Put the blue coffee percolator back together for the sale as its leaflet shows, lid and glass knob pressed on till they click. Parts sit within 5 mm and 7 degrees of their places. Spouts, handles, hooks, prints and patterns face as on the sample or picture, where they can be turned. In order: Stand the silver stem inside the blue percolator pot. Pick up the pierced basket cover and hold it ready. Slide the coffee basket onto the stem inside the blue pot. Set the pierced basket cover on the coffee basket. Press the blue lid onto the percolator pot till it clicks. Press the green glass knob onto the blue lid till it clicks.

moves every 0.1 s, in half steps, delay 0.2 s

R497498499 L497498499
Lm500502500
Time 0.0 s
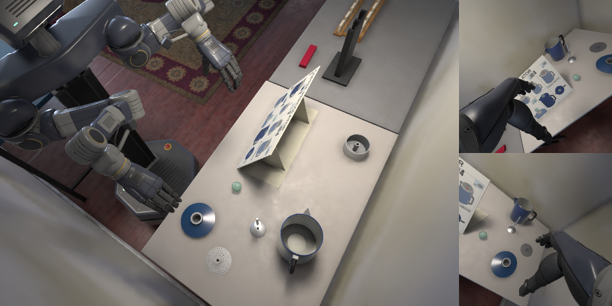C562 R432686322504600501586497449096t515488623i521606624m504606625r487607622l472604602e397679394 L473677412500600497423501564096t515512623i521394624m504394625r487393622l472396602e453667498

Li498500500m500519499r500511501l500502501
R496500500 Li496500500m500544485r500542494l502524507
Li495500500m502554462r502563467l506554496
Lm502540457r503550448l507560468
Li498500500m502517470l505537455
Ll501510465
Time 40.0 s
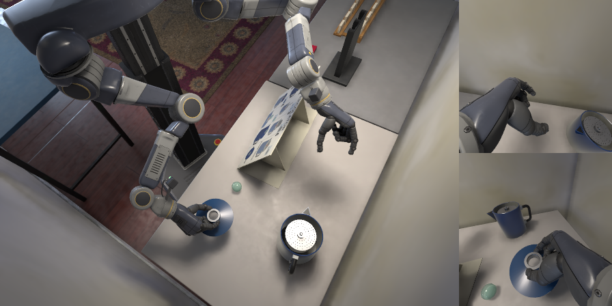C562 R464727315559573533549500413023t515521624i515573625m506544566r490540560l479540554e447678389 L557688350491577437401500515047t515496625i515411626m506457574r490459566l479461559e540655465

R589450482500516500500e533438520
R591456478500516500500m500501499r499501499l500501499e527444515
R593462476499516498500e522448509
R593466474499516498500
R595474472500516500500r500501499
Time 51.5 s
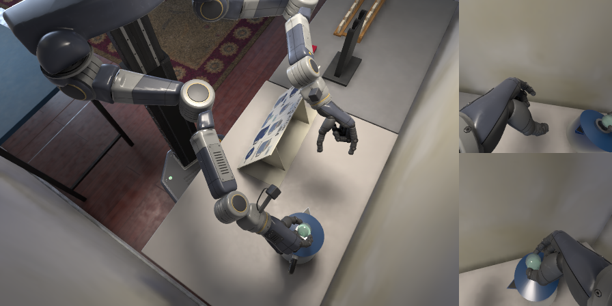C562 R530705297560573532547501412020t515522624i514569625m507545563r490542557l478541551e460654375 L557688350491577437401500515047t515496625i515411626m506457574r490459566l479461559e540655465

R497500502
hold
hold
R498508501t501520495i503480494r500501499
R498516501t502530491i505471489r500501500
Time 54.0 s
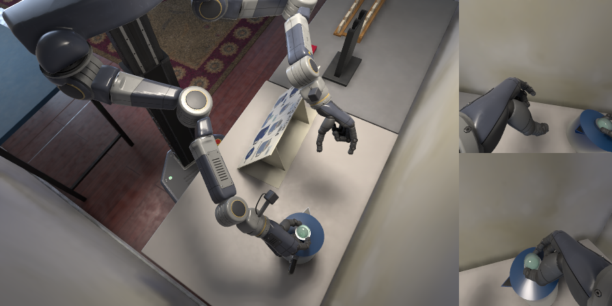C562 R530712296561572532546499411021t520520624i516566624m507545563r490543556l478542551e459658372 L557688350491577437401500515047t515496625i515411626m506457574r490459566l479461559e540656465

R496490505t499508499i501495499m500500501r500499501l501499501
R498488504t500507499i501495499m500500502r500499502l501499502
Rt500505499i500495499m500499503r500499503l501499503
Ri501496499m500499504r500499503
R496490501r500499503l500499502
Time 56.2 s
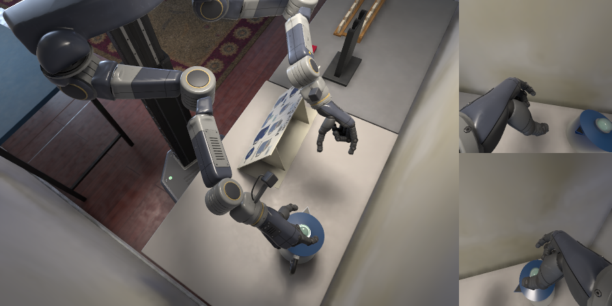C562 R527685297561573532546500411051t515502625i515592625m506543573r490540564l479539558e463645378 L557688350491577437401500515047t515496625i515411626m506457574r490459566l479461559e540655465

R491482502
hold
R497496500
hold
hold
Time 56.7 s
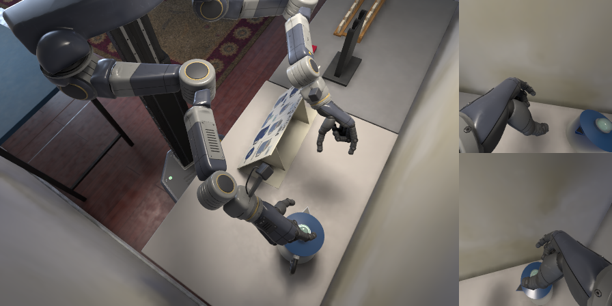C562 R525678298561573532547500411051t515502625i515592625m506543574r490541566l478539559e464641380 L557688350491577437401500515047t515496625i515411626m506457574r490459566l479461559e540655465

R496498501
hold
hold
hold
hold
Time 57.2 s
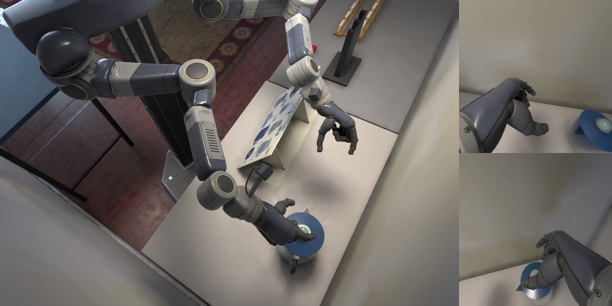C562 R525677298561573532547500411051t515502625i515592625m506543574r490541566l478539559e464641379 L557688350491577437401500515047t515496625i515411626m506457574r490459566l479461559e540655465

hold
hold
hold
hold
hold
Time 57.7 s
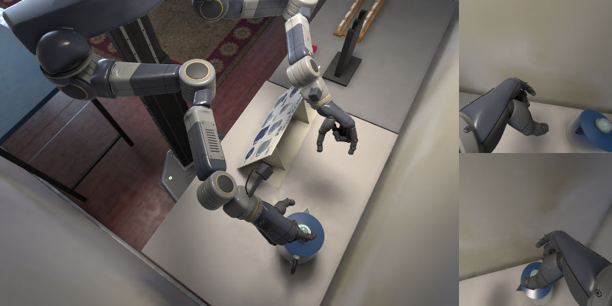C562 R525677298561573532547500412051t515502625i515592625m506543574r490541566l478539559e464641379 L557688350491577437401500515047t515496625i515411626m506457574r490459566l479461559e540655465

done
